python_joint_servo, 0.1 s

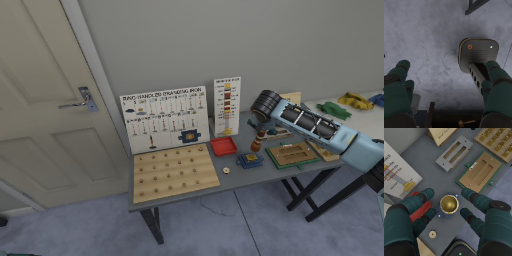R joints 53 58 -59 96 36 -86 172, 566 -405 1030, 38 -43 -82, -74 -67 1, 40, tips 19 -28 131, 19 28 131, -19 28 131, -19 -28 131. L joints 85 114 -105 144 -105 77 -59, 251 370 1009, 0 0 -100, 0 -100 0, 112, tips 19 66 131, 19 -66 131, -19 -66 131, -19 66 131. Torso joints 819. Base. Head -12 45. Camera 132 -17 1522, 69 -15 -71, -21 -98 0
right.servo_j([0.925, 1.006, -1.032, 1.679, 0.636, -1.497, 3.007])
right.gripper.move(0.040)
right.move_thumb(0.019, -0.028, 0.131)
right.move_index(0.019, 0.028, 0.131)
right.move_middle(-0.019, 0.028, 0.131)
right.move_ring(-0.019, -0.028, 0.131)
left.servo_j([1.486, 1.990, -1.841, 2.505, -1.833, 1.338, -1.031])
left.gripper.move(0.112)
left.move_thumb(0.019, 0.066, 0.131)
left.move_index(0.019, -0.066, 0.131)
left.move_middle(-0.019, -0.066, 0.131)
left.move_ring(-0.019, 0.066, 0.131)
torso.move(0.819)
base.move(0.000, 0.000, 0.000)
head.move(-0.208, 0.784)

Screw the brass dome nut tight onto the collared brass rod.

right.servo_j([0.919, 1.010, -1.024, 1.701, 0.635, -1.512, 3.015])
right.move_middle(-0.019, 0.029, 0.130)
